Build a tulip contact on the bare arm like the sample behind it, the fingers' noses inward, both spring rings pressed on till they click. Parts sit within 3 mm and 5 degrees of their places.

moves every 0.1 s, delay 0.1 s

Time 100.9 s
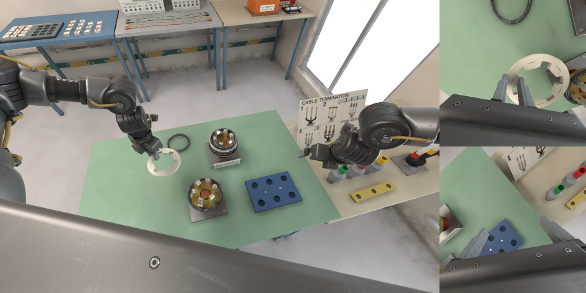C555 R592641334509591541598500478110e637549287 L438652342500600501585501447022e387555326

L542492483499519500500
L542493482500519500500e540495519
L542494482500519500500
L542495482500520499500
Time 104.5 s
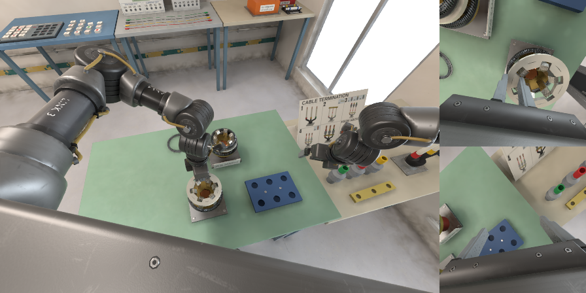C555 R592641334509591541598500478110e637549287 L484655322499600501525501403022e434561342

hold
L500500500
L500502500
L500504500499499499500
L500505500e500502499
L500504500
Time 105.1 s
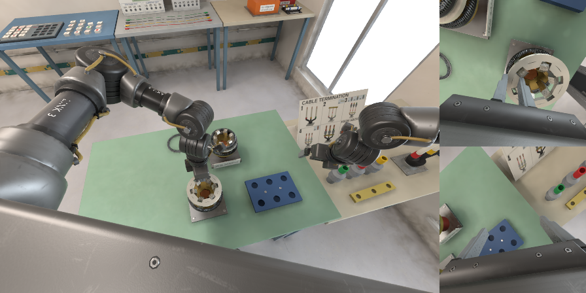C555 R592641334509591541598500478110e637549287 L484656322500600500526500403022e433562341

L500504500
L500504500
L500504500
L500504499
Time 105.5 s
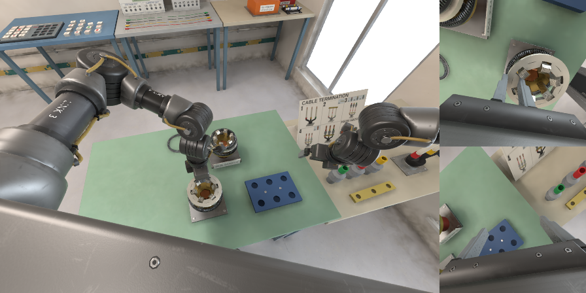C555 R592641334509591541598500478110e637549287 L485658323500600500526500403022e434562341

L500504499
L500504500
L500504500
L500505499
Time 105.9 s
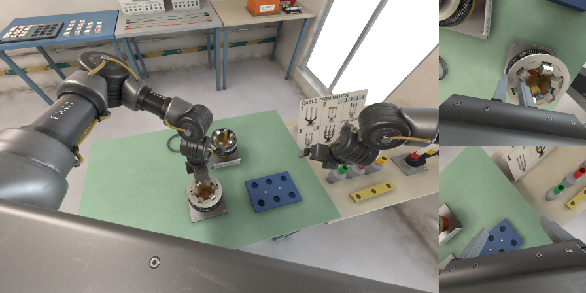C555 R592641334509591541598500478110e637549287 L485660323500600500526500403022e434564341

L500505499
L500504500
L500504500
L500504500
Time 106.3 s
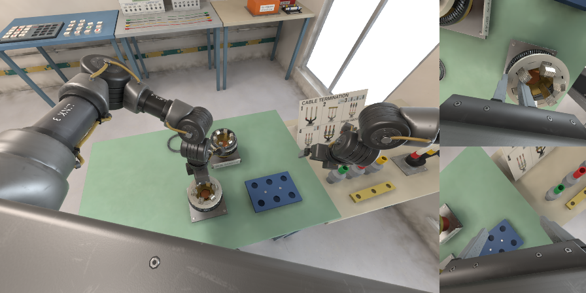C555 R592641334509591541598500478110e637549287 L485662322500600500526500403022e434566341

L500504500
L500503500
hold
hold
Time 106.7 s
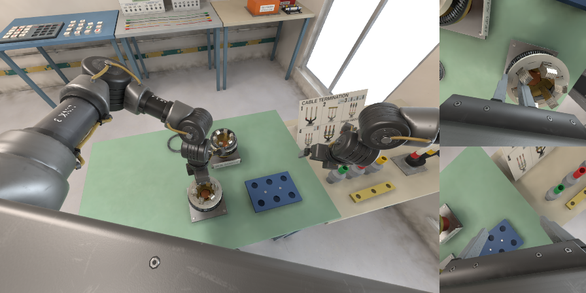C555 R592641334509591541598500478110e637549288 L485663323500600500526500403022e434566341

L499502500
L499500500
hold
L500500500501500500510
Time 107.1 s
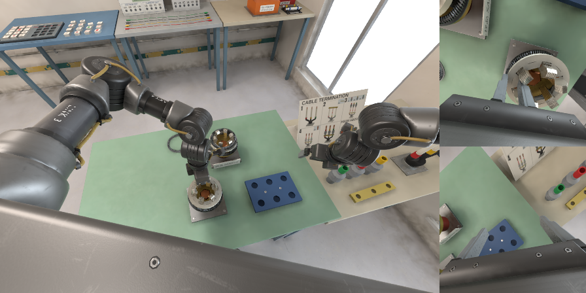C555 R592641334509591541598500478110e637549287 L484663322500600500526500403022e434566341

L500500500501500500505
L499500501
hold
hold
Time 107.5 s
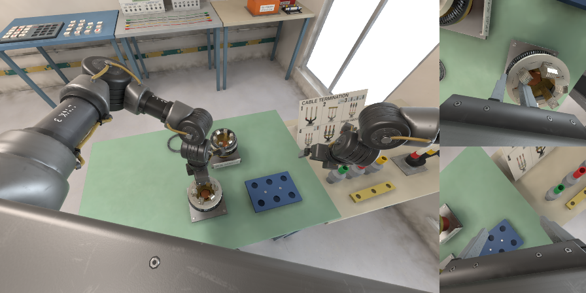C555 R592641334509591541598500478110e637549287 L484663323500600501526501403027e434566341

hold
L500500500
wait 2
L500496500
L500491501
L499486503
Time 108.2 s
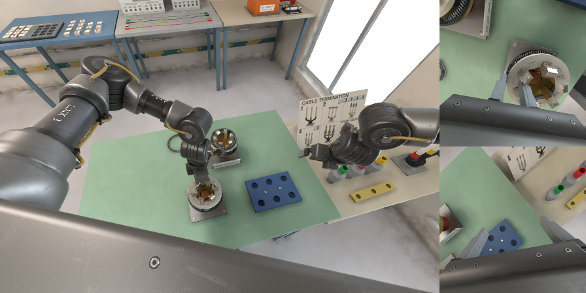C555 R592641334509591541598500478110e637549287 L484662323500600501526501403027e434566341

L499482505
L498478504
L497476505500499500503
L490480517499496500500
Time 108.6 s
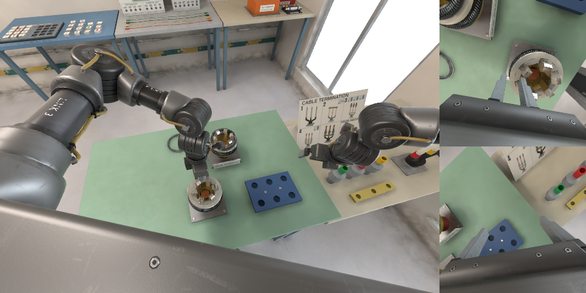C555 R592641334509591541598500478110e637549287 L484654324500600501526501403027e432560342

L482487532499492500513
L474496543500488500500
L471503548500487500509e473494496
L470509550500487500500
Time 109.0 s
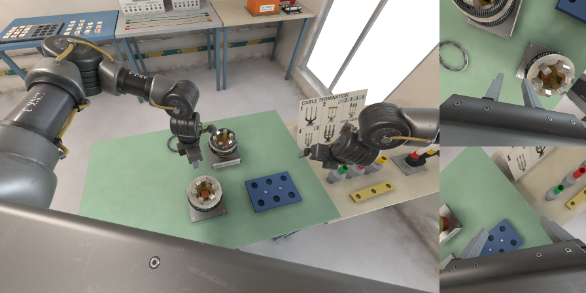C555 R592641334509591541598500478110e637549287 L476650338500600500538500407047e423555341

L470511550500487500509
L472514549500487500500
L472517549500487500509
L472521548501487500500
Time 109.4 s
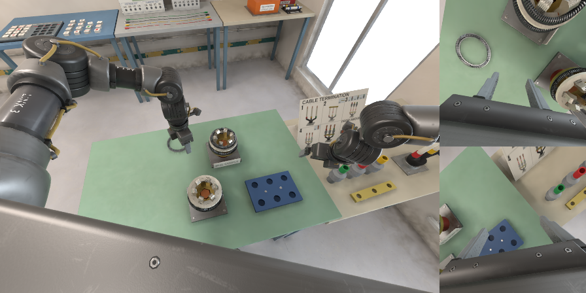C555 R592640334509591541598500478110e637548287 L464654358500600499554499416065e415555339

L472524546501488500500
L474528544501488500500
L476532541501489500500
L481537533500491500500
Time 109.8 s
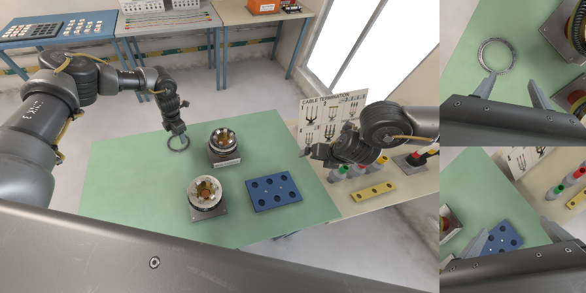C555 R592640334509591541598500478110e637549287 L453664377501600499568499427067e416561339

L487538525500494500500
L493533514501497501500
L498524505
L500514501501499500500
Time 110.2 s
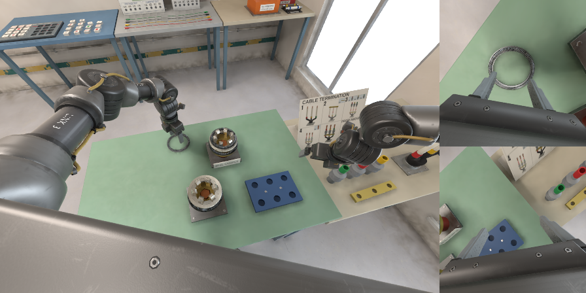C555 R592640334509591541598500478110e637548287 L448678386500600499573499432067e426573338

hold
hold
L501500499
hold
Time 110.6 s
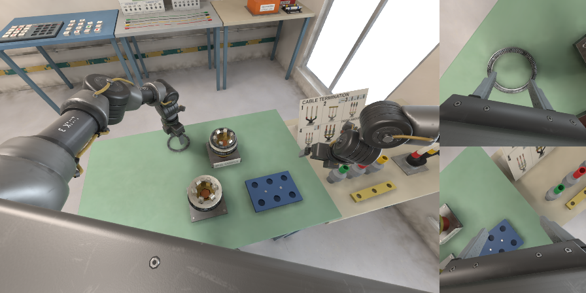C555 R592640334509591541598500478110e637549287 L448680386500600500574499433067e429576338

hold
L500504501
L500510503500501501500
L500515502
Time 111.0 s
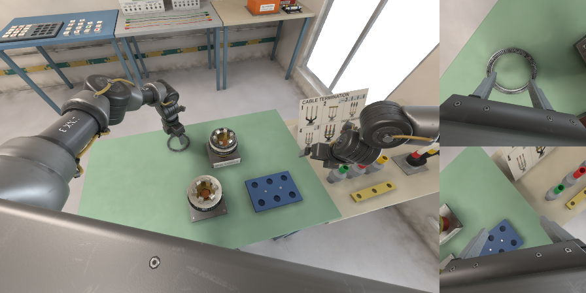C555 R592640334509591541598500478110e637549287 L448682386500600500573500432067e431578338

L501515501
L500513500
L500509500501500500517
L499506500
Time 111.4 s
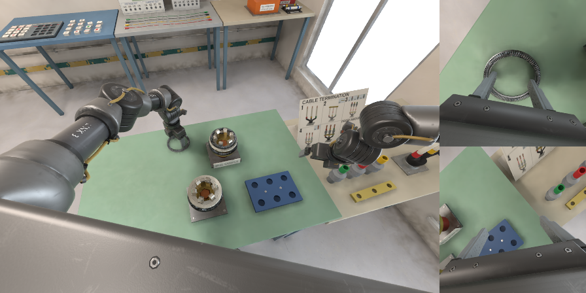C555 R592640334509591541598500478110e637549287 L448687386500600500573500432067e435582336

hold
hold
L500500500
hold
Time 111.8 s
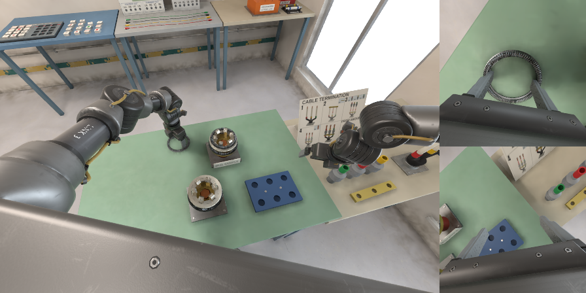C555 R592640334509591541598500478110e637549288 L448688387500600500573501432079e435583337

hold
hold
L501490499
L502478498
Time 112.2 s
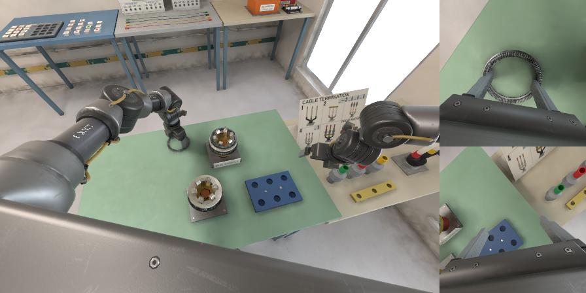C555 R592640334509591541598500478110e637549287 L448687386499600500573501432079e435583336

L505465491500498500500
L509458481500496500500
L514457471500495500500
L518461464499494500500
